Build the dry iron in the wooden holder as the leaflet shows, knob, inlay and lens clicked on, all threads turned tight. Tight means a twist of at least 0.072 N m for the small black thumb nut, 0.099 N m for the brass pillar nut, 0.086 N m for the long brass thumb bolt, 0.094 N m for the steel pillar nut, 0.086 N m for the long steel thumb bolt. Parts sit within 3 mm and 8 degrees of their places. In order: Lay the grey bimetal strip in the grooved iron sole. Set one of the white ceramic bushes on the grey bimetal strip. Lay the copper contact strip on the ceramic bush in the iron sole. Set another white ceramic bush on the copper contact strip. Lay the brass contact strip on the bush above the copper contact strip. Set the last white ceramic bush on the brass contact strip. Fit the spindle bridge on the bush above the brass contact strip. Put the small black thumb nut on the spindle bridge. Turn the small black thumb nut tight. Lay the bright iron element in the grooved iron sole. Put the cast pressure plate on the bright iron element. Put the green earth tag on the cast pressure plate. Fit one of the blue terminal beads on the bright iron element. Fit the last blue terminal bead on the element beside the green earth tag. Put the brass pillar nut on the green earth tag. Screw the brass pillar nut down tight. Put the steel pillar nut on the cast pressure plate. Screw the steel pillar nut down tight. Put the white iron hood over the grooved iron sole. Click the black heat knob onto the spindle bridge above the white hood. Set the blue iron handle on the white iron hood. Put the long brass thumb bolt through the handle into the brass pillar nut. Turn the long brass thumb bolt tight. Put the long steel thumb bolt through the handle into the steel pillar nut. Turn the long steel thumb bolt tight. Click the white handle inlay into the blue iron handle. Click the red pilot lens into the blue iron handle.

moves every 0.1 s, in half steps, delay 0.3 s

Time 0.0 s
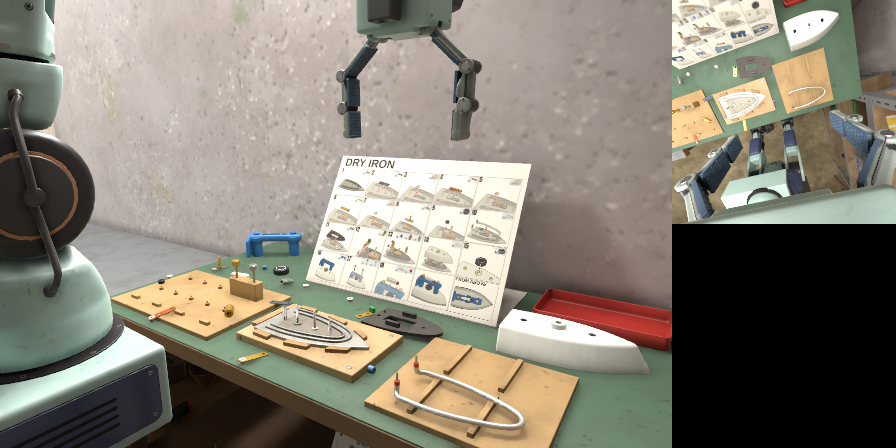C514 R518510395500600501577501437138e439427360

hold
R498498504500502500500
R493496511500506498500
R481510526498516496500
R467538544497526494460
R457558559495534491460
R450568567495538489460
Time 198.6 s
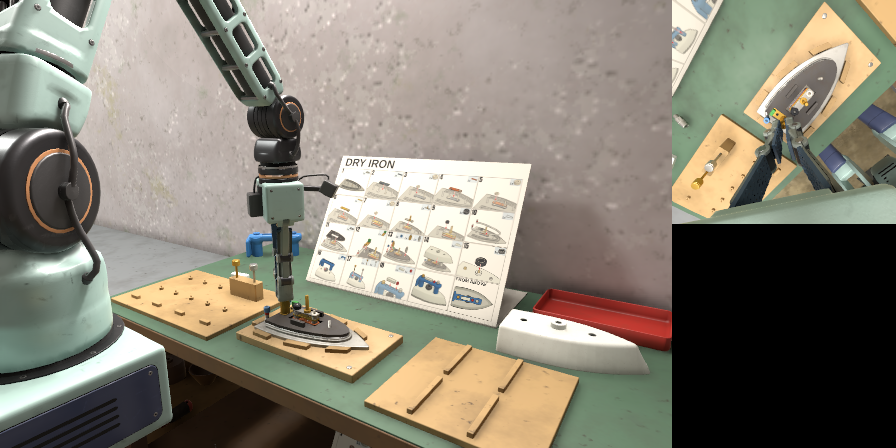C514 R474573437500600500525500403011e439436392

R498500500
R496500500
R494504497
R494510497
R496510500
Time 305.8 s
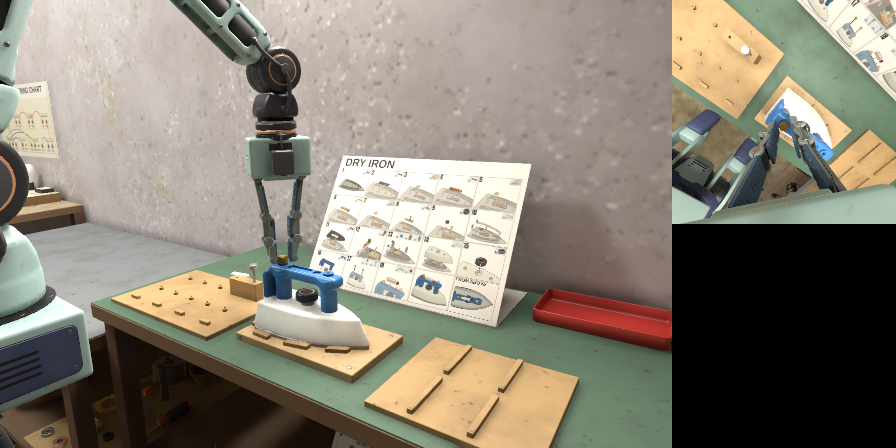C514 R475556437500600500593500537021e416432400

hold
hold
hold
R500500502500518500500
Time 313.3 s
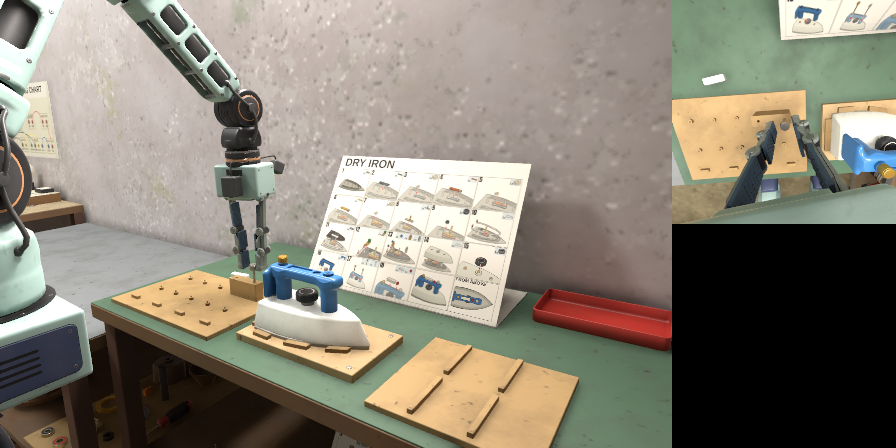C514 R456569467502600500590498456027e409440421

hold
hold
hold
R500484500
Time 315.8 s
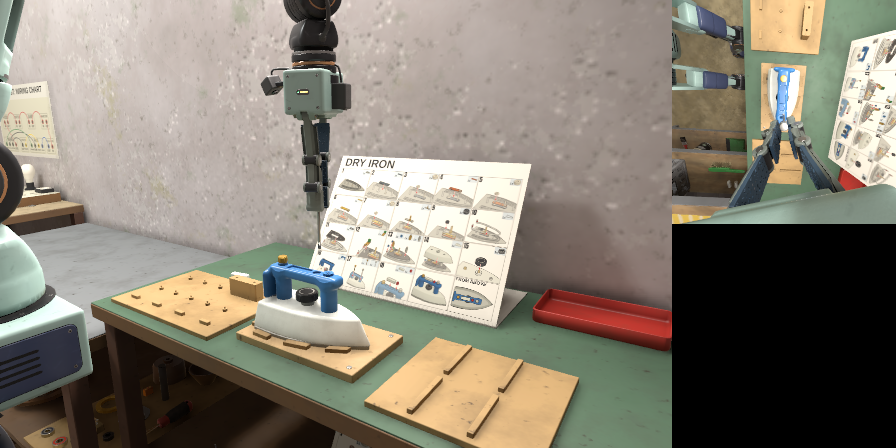C514 R491533426499600501525499597013e417430392

hold
hold
hold
hold
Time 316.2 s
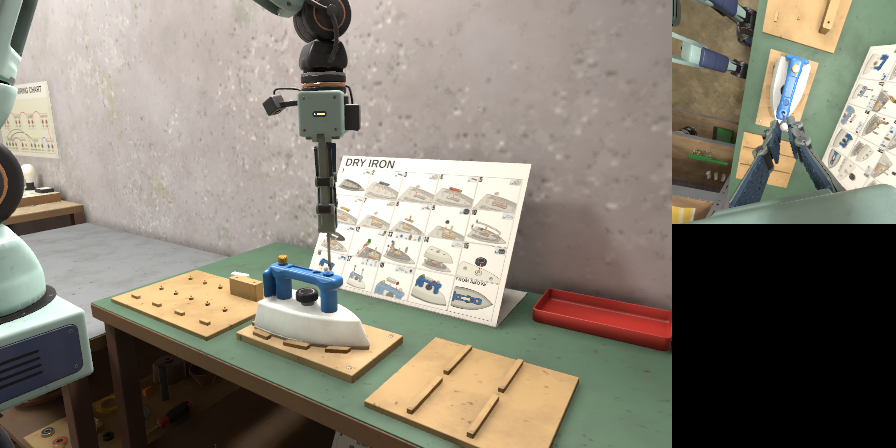C514 R494540423500600501512499599013e420431394

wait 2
R498502500
R498504500500502502500
R498506502
R500506500500500500500
R500506500
R500504500
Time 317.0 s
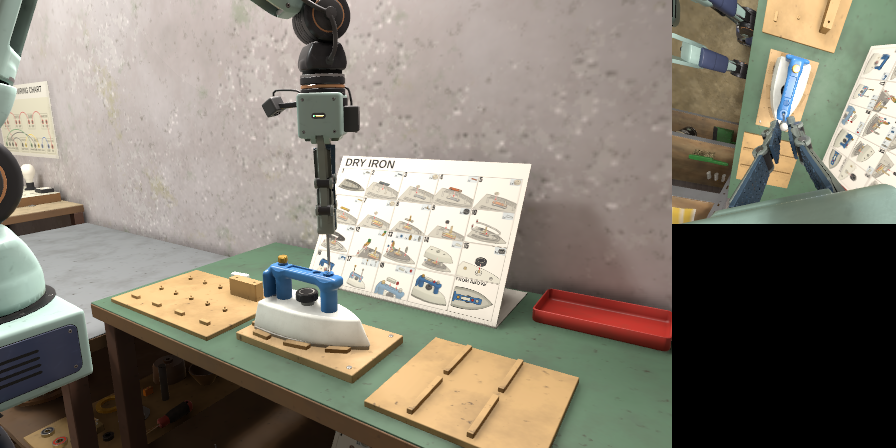C514 R494540423500600501513499599013e420431394

hold
hold
hold
R500504500
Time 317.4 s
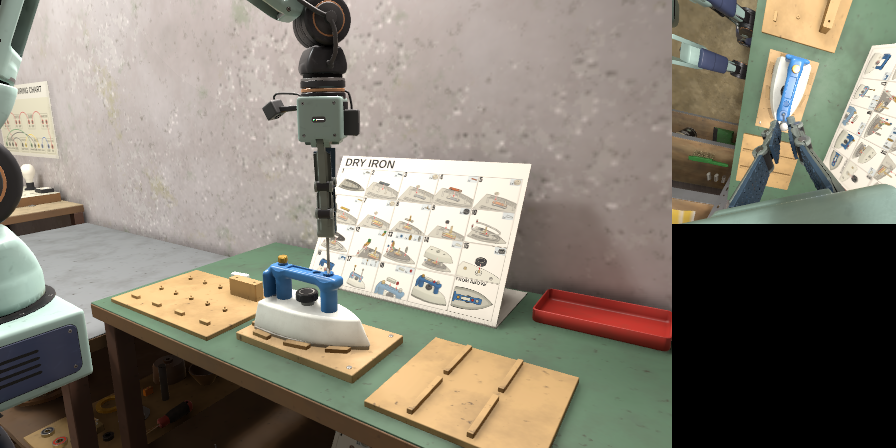C514 R494541423500600501513499599013e420432395

R500510500
R500518500
R500526500
R500530500
R500530500
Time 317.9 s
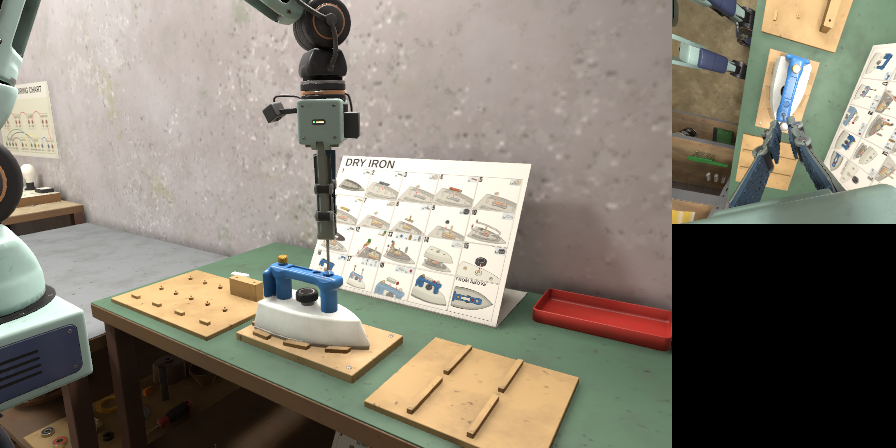C514 R494543423500600501513499599013e421432395

R500530500
R500528500
R500524500
R500520500
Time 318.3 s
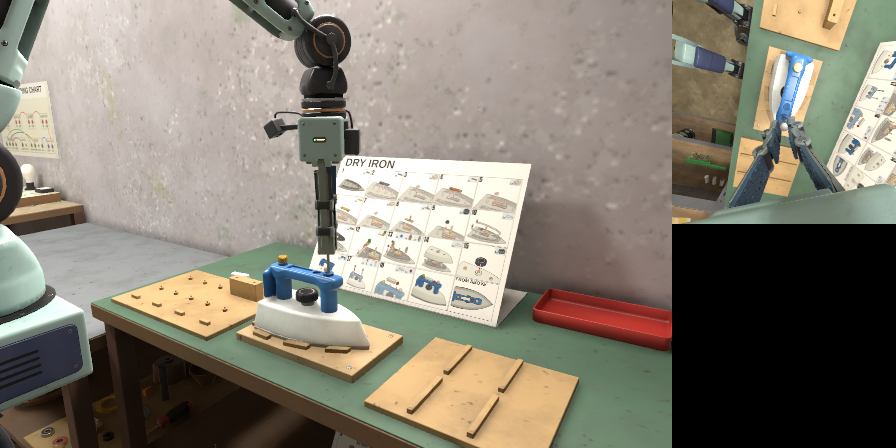C514 R494549423500600501513499599013e423433397

R500514500
R500508500
hold
hold
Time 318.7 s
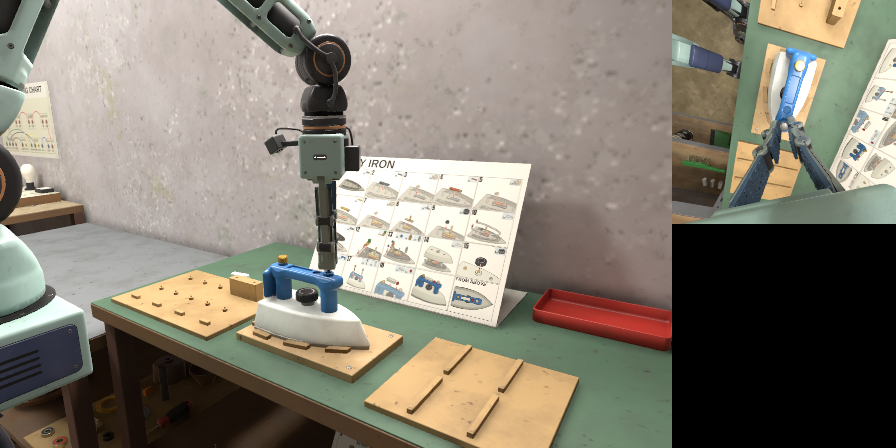C514 R494554423500600501513499599013e425434399

R500502502500534500500
R500502502500570500500
R498502502502592500500
R498502502502604500500e489504523
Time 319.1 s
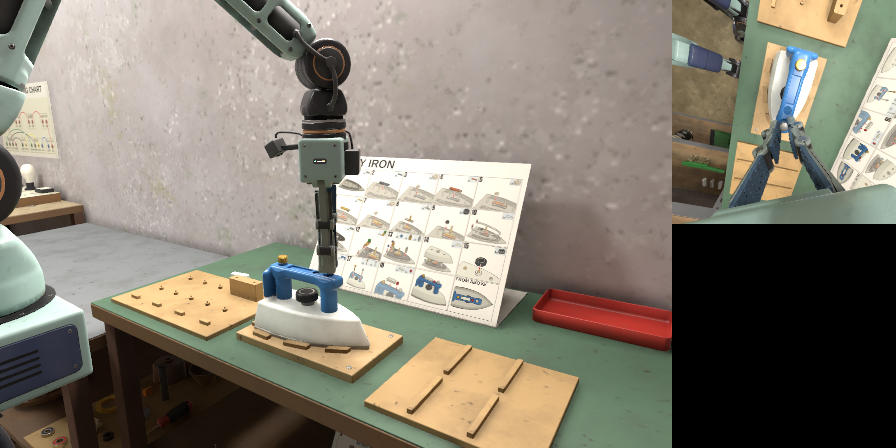C514 R494555423500600501513499599013e426435399

R498502502500610500500
R500502502500610500500
R498502502500612500500
R498502502500612500500
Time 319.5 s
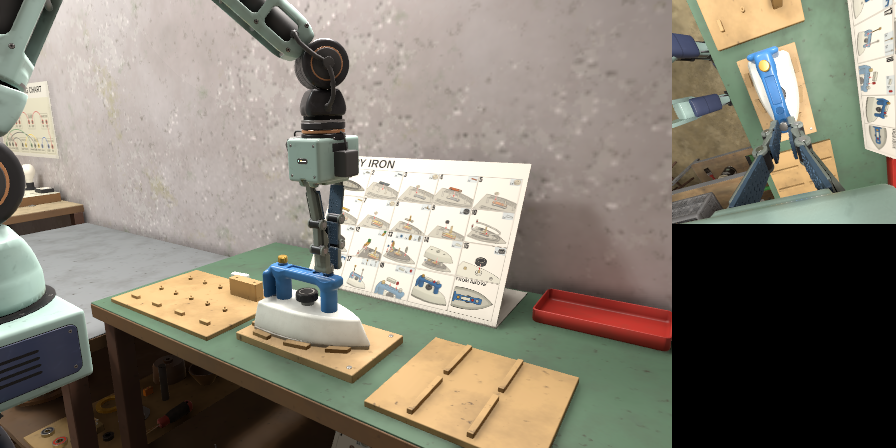C514 R494555423501600501571499571013e424435402

R498502502502610500500e490512533
R498502502502610500500
R498502502500610500500
R498502502500612502500
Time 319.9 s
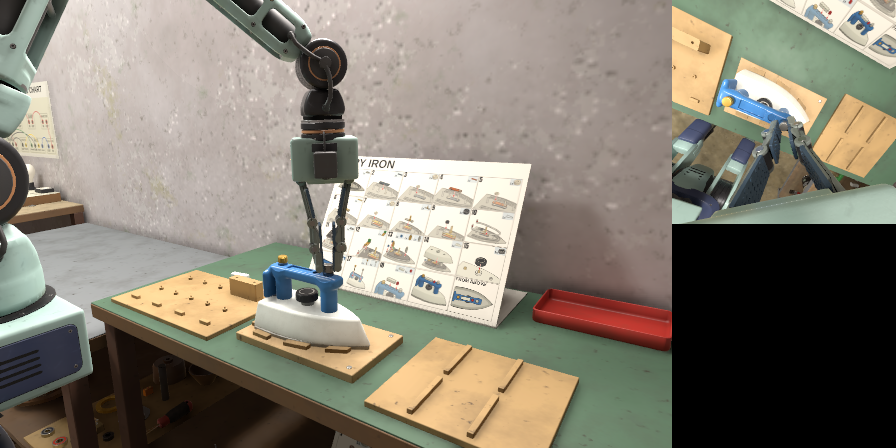C514 R494555423501600500600499494013e422436407

R498502502500612502500
R498504502500612502500e489522545
R498504502500610500500
R498504502500610500500
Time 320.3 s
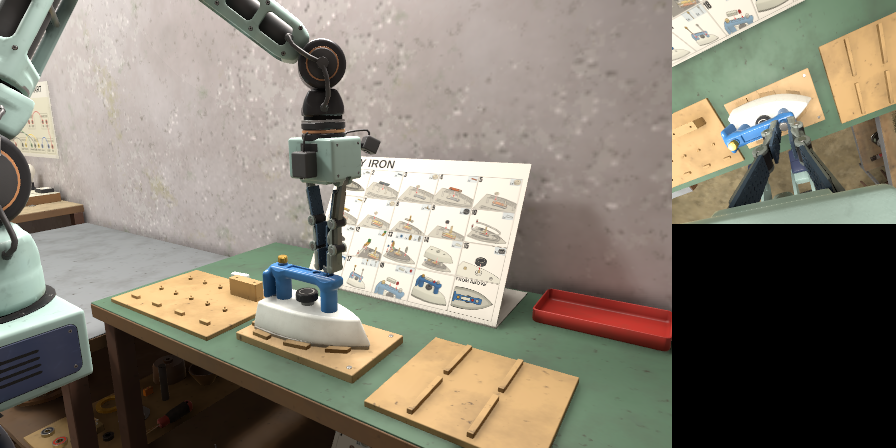C514 R494555423501600500563500422013e419439414

R498504502500610500500e489530547
R498504502500610500500
R498504502500612500500
R498504502502610500500e491538545
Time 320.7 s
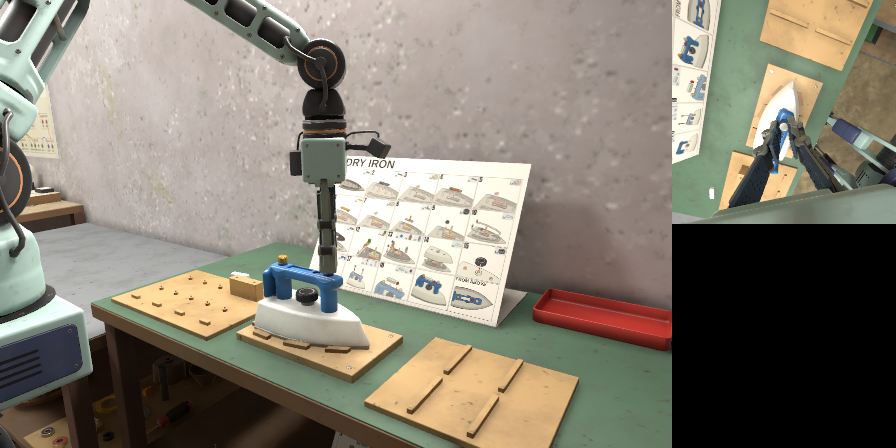C514 R494555423500600500494500400013e417443423

R498504502500610500500
R500504502500612500500
R500504502500610500500
R500504502500610500500e495544540
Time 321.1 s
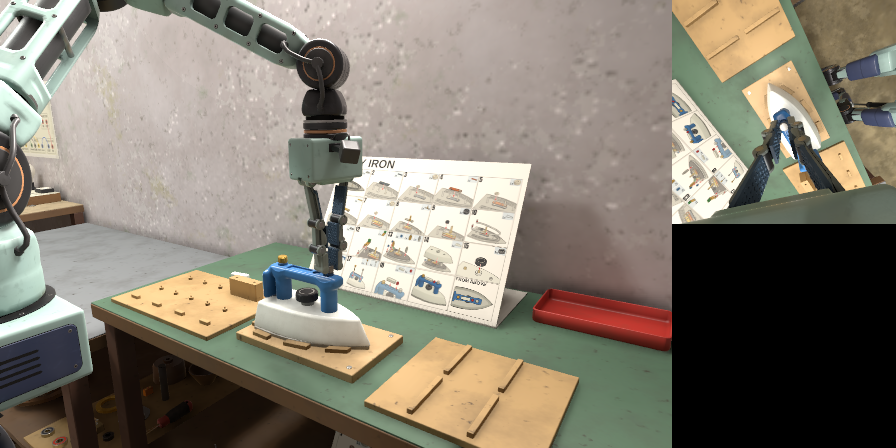C514 R494556423500600500422500438013e414450433

R500502502500598500500
R500502502500582500500
R500502502500548500500
hold
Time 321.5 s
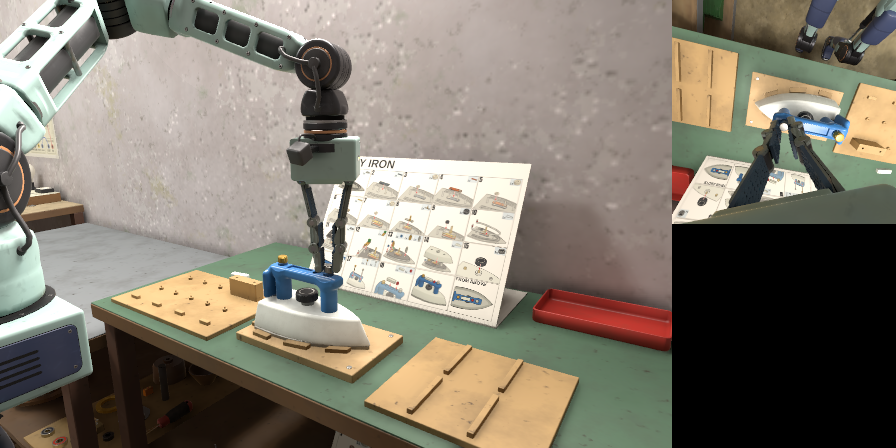C514 R494556423500600501401500517013e413459442

hold
hold
R500502502500500500510
R500502502500500500507
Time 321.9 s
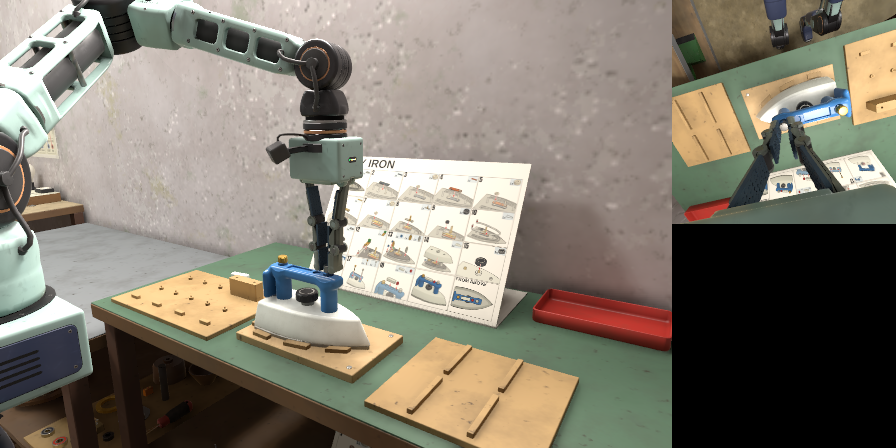C514 R494556423500600501421499561013e412463445

hold
hold
R500500498500480500500e500498498
R500500498500446500500
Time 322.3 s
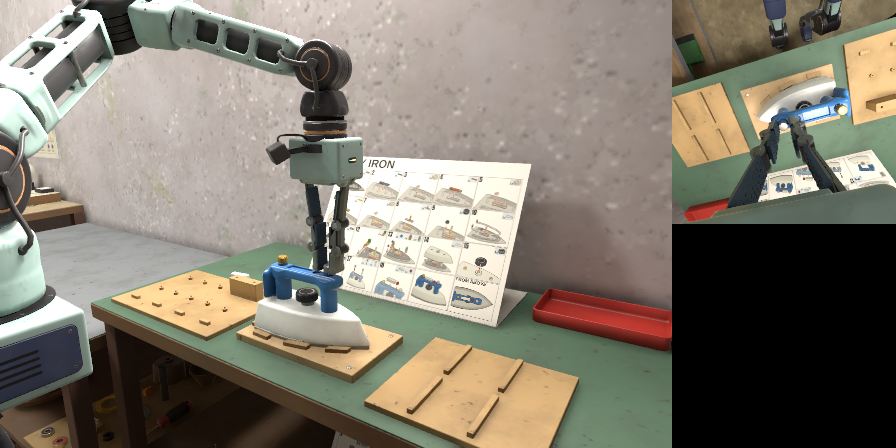C514 R494556423500600501421499562023e412463445

R498498500500418500500
R498498500500398500500e502460468
R500498500500388500500
R500498500500386500500
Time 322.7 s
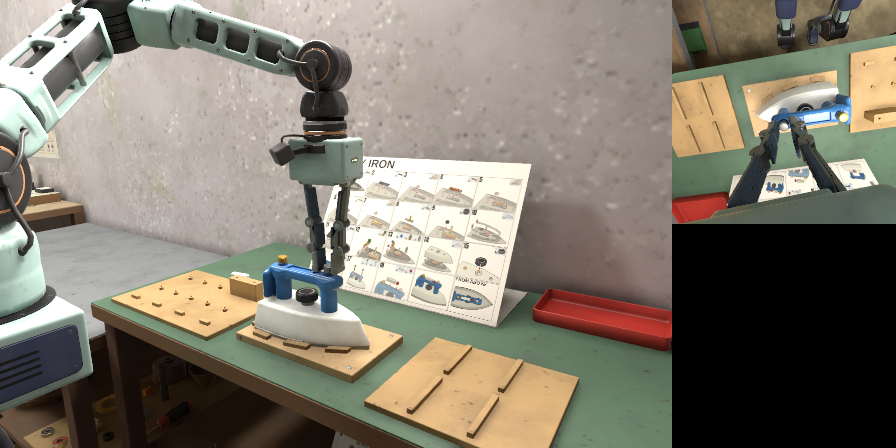C514 R494556423500600501414499552021e412462444

R500498500500388500500e507462459
R500500500500386500500
R500500502500386500500
R500500500500386500500e511470457
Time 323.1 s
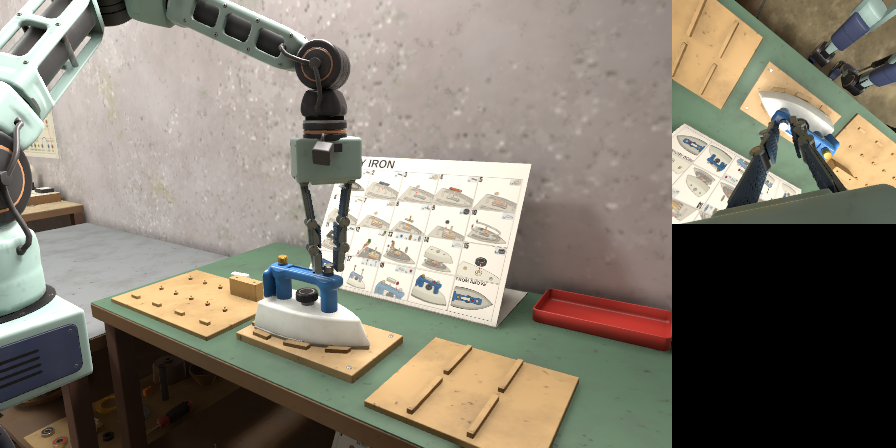C514 R494556423500600501406500466021e414452435

R500500500500386500500
R500500500500384500500
R500498498500386500500e513478459
R500498500500386500500
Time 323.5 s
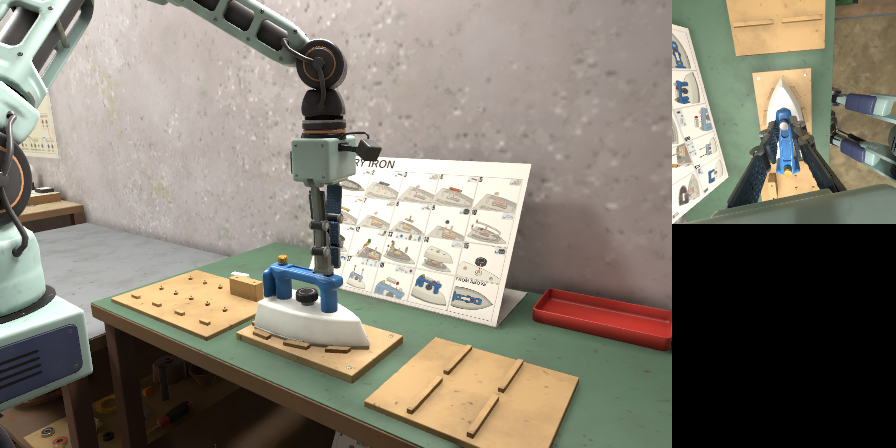C514 R494556423500600500465500406021e416445426

R500500502500386500500
R500500500500386500500
R500500500500386500500e511490471
R500500500500388500500
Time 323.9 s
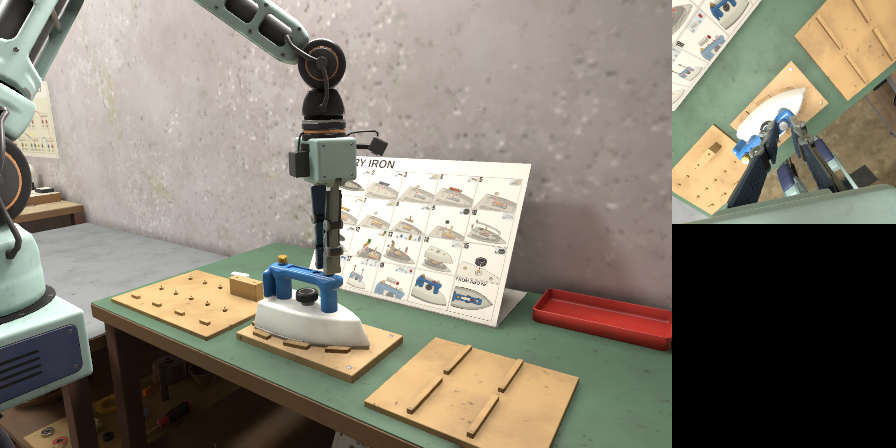C514 R494555423500600500550500413021e419440416

R500500500500386500500
R500500498500386500500
R500500500500386500500
R500500502500388500500e508496483
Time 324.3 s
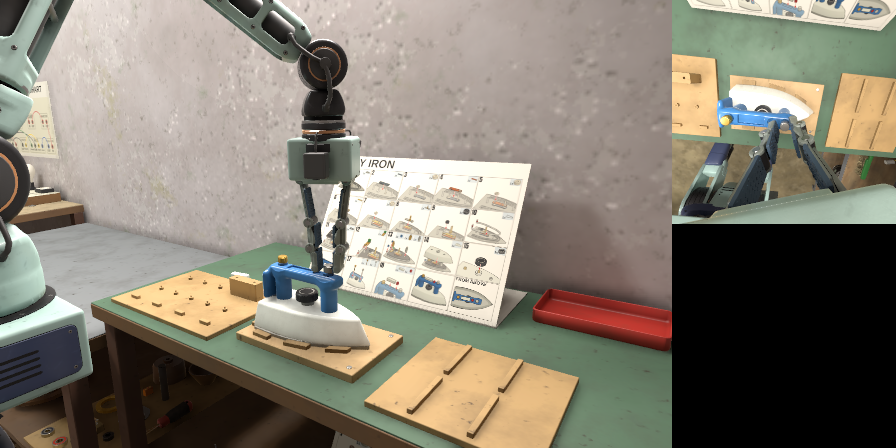C514 R494556423500600501598500483021e422437409

R500500500500388500500
R500500500500386500500
R500500500500392500500
R500500500500404500500
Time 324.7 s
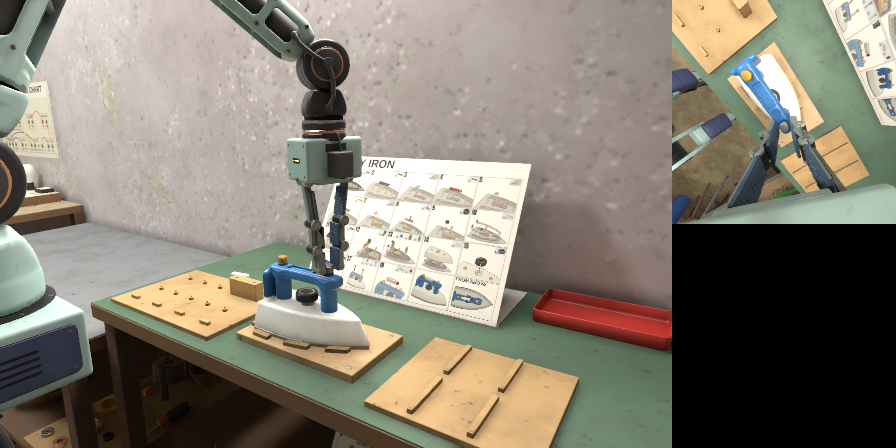C514 R494556423500600501577499564021e424435403

R500500500500434500479
R500500500500470500500
hold
hold
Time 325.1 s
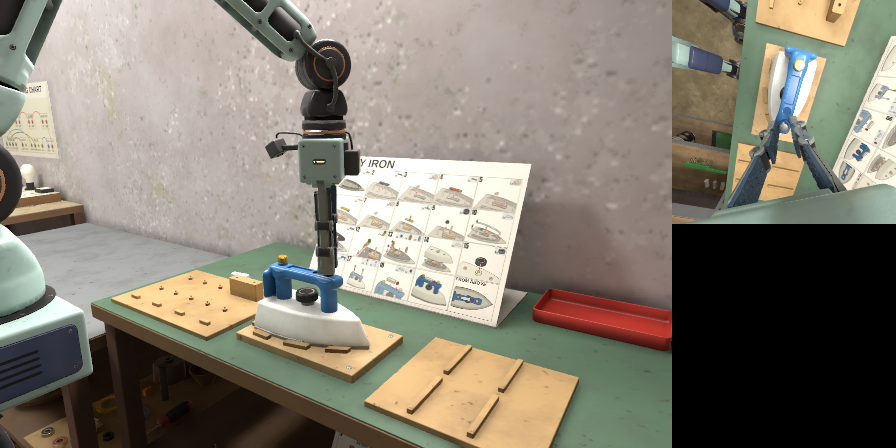C514 R494556423500600501507499600021e426435399

hold
hold
R500500502500518500500
R500500502500552500500
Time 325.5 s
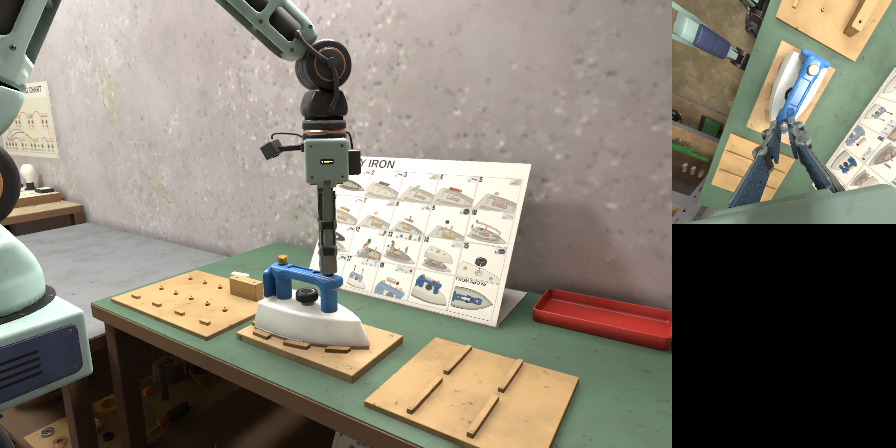C514 R494556423500600500494500600013e427435398

R500500502500584500500e490502519
R500500502500606500500
R500500502500614500500
R500500500500616500500
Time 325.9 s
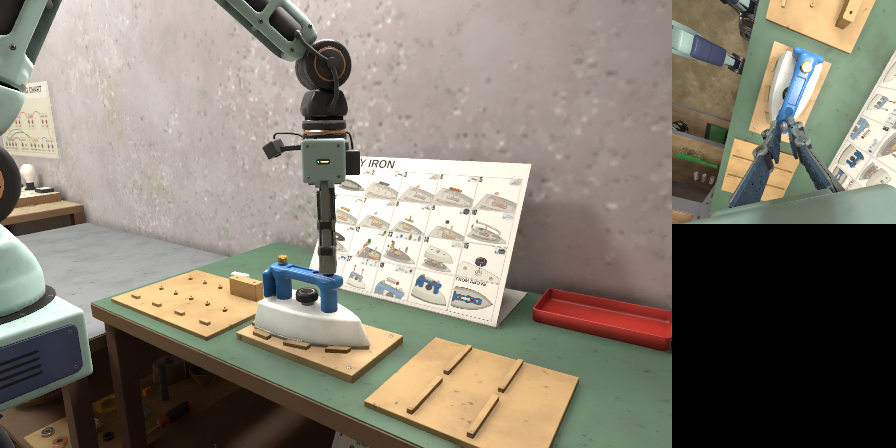C514 R494556423500600500512500599013e426435399

R500500500500614500500e487504525
R498500500500614500500
R498500500500616500500
R498500500500616500500
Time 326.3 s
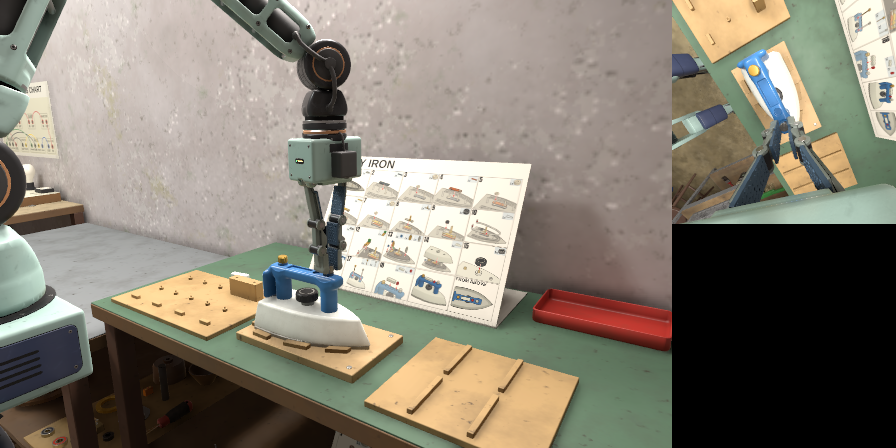C514 R494556423500600500582500557013e424436403

R498500500500616500500e486512535
R498500500500616500500
R498500500498616500500
R498500500500616500500
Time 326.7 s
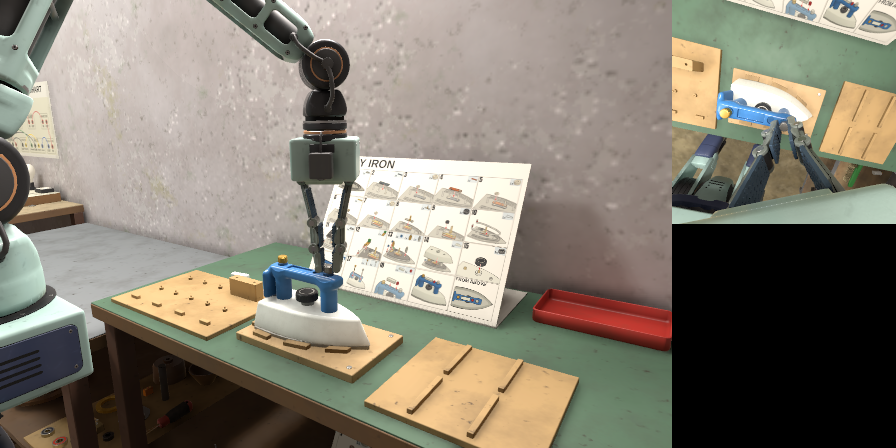C514 R494556423500600501597500474013e422437409

R498500500500616500500e485520543
R498500502500616500500
R498500502500616502500
R498500502500614502500e487530547
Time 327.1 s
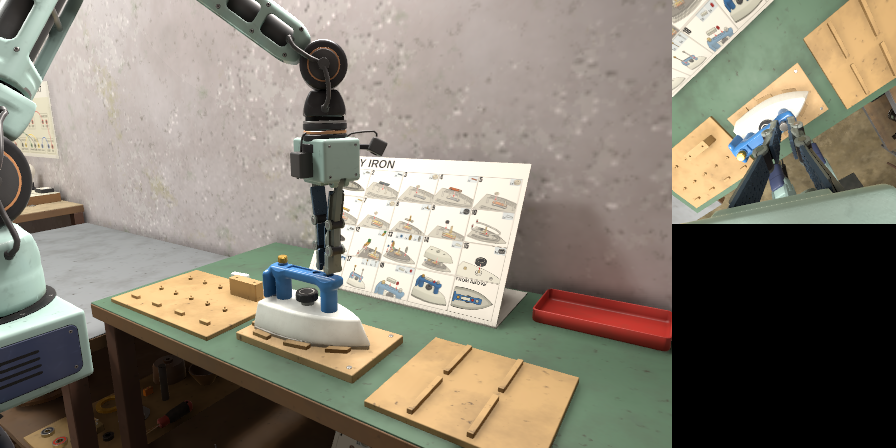C514 R494556423500600501541501409013e419440417

R498500502500614500500
R498500502500616500500
R498500502500616500500e488540549
R498500502500616500500
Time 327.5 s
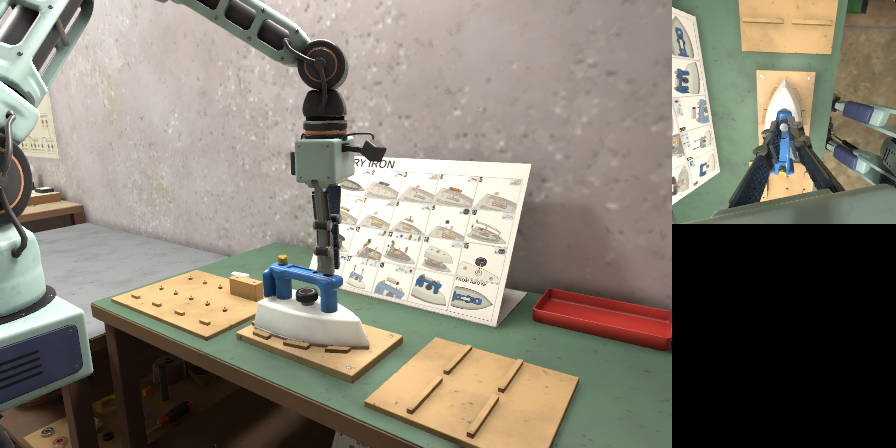C514 R494556423500600501455501410013e416446427

R498500502500614500500
R498500502500616500500e493546543
R498500502500608500500
R500500502500596500500
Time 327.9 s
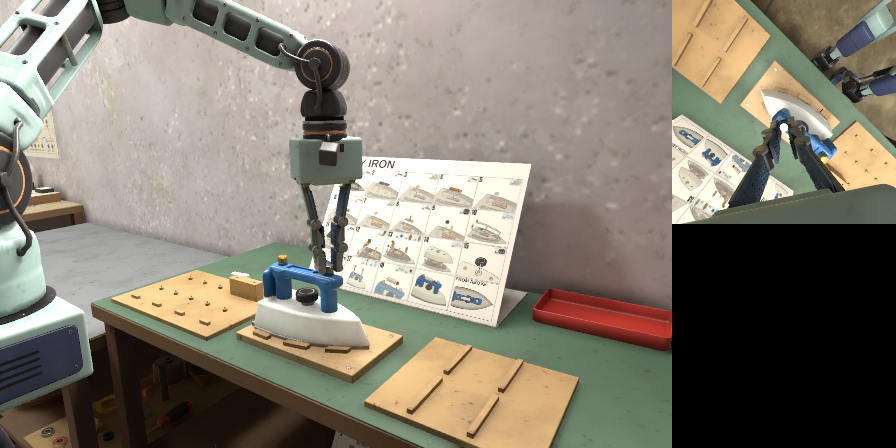C514 R494556423500600501403500477013e413454437

R500500502500568500500
R500500502500530500500
hold
hold
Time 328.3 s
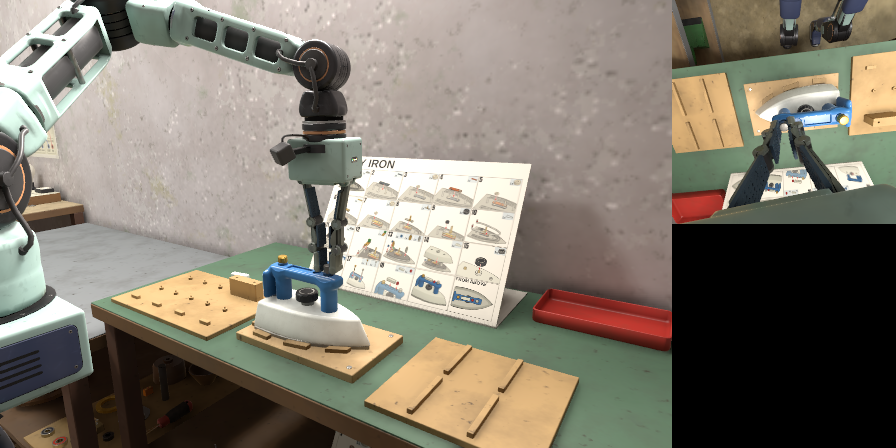C514 R494556423500600501417500555013e412463445

R500500502500500500510
R500500502500500500508
hold
hold
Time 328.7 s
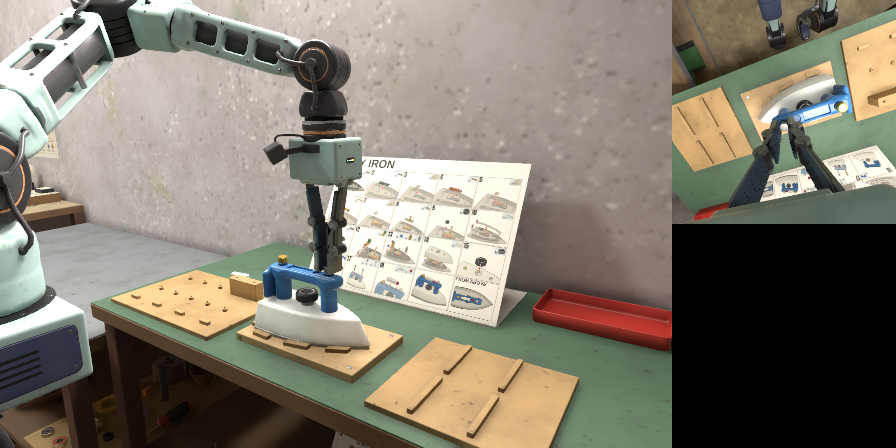C514 R494556423500600501425500566013e412464446

R500500498500492500500
R500500500500464500500e503490492
R500500500500430500500
R500500500500404500500
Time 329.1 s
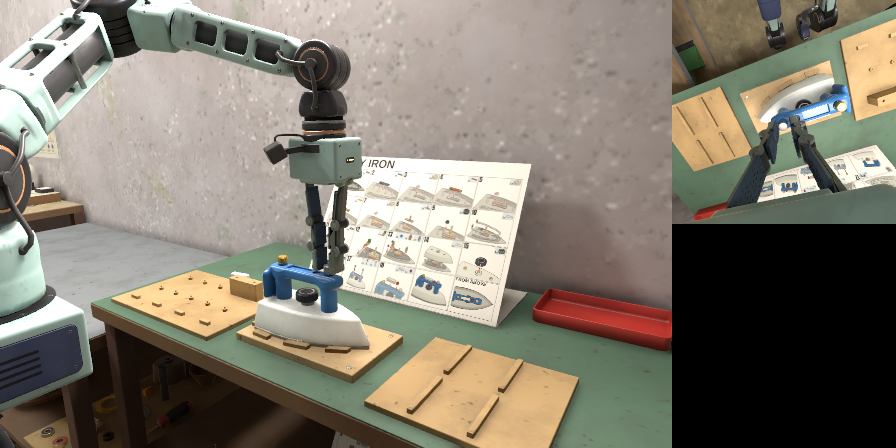C514 R494556423500600501425500566021e412464446

R500498498500390500500e506458462
R500498498500386500500
R500500500500384500500
R500500500500384500500e509464459
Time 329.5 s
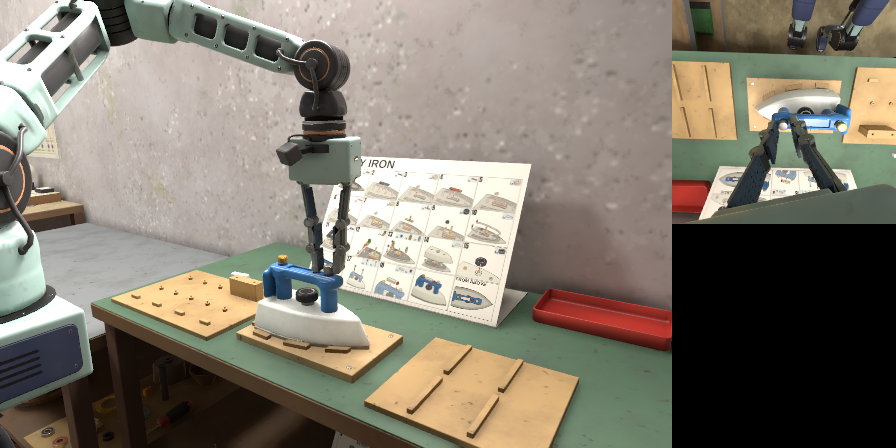C514 R494556423500600501403500525021e412459441

R500498500500386500500
R500498502500384500500
R500500500500384500500
R500500498500386500500e513474459
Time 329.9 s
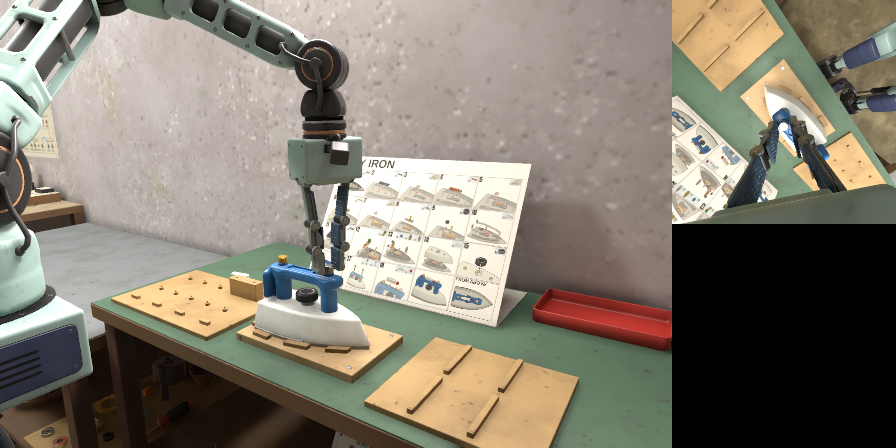C514 R494556423500600501419500441021e414450432

R500500500500384500500
R500500500500384500500
R500500500500386500500
R500500500500384500500e510486467
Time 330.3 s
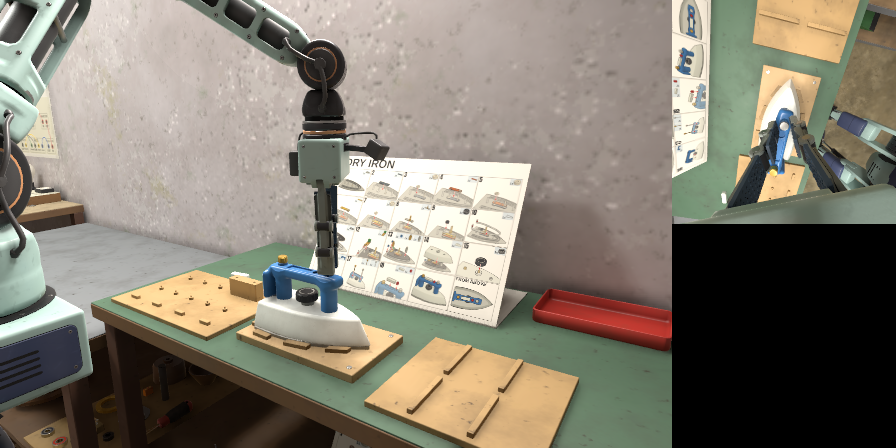C514 R494556423500600501493501400021e417443422

R498498500500386500500
R500500500500386500500
R500500500500384500500
R500500500500384500500
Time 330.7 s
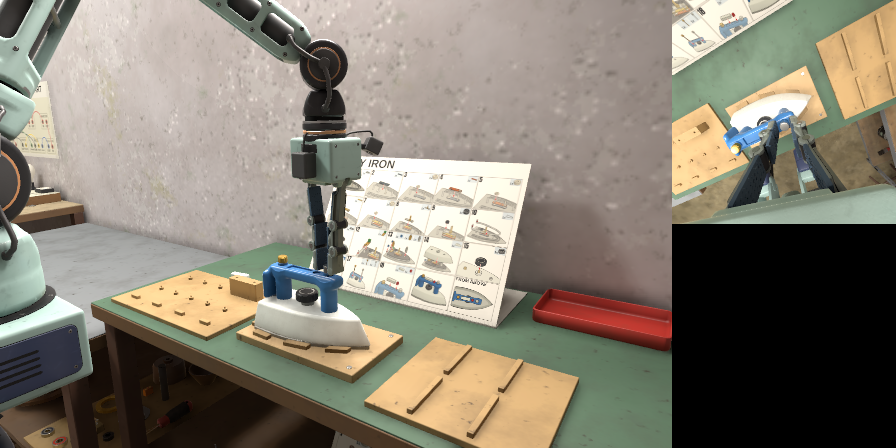C514 R494556423500600501574501432021e420439413

R500500500500386500500e508492479
R500500500500384500500
R500500500500386500500
R500500500500384500500
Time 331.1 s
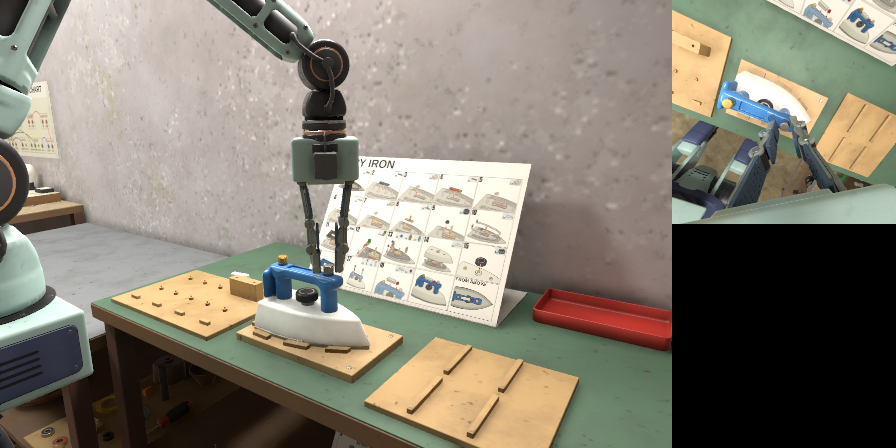C514 R494556423500600500599500513021e423436406

R500500500500386500500
R500500500500398500500e504498484
R500500500502418500479
R500500500500452500500
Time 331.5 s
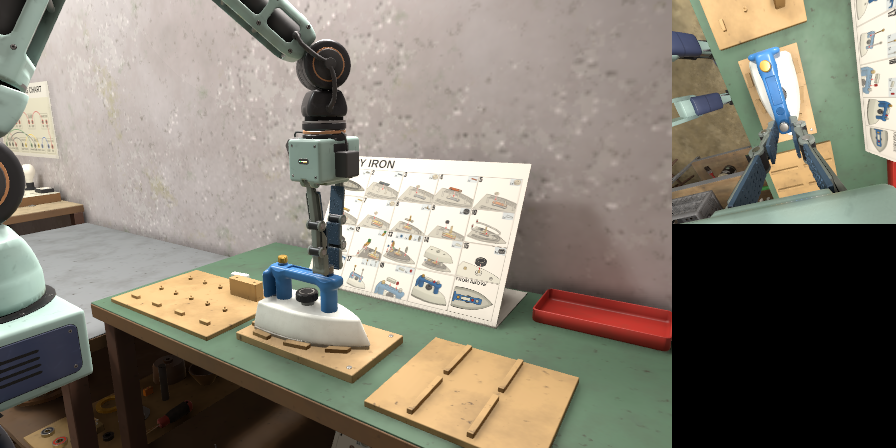C514 R494556423500600500553500585021e425435401

R500500500500482500500
R500500502
hold
hold
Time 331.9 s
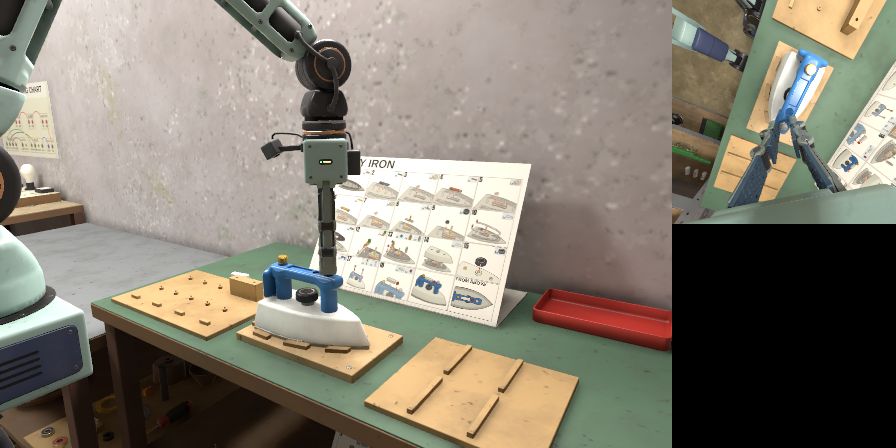C514 R494556423500600500495500600015e426435398

R500500502500508500500
R500500502500538500500
R500500502500570500500
R500500502500594500500
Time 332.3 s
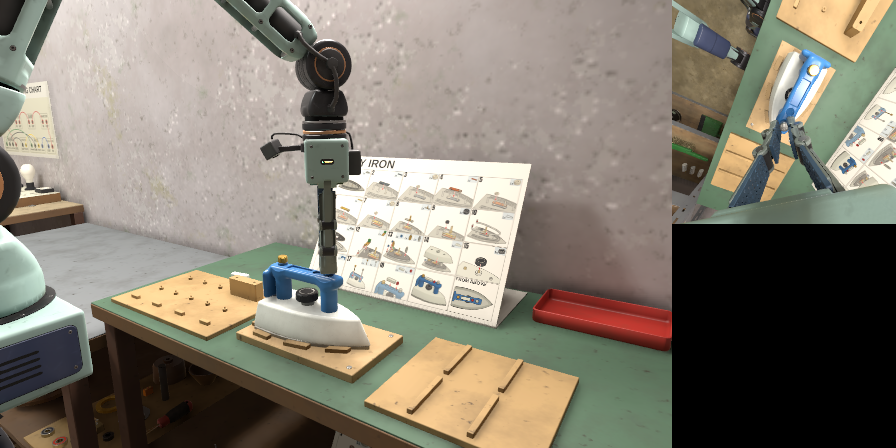C514 R494556423500600500493500600013e426435398

R500500502500610500500e489502523
R500500502500616500500
R500500500500616500500
R500500500500616498500
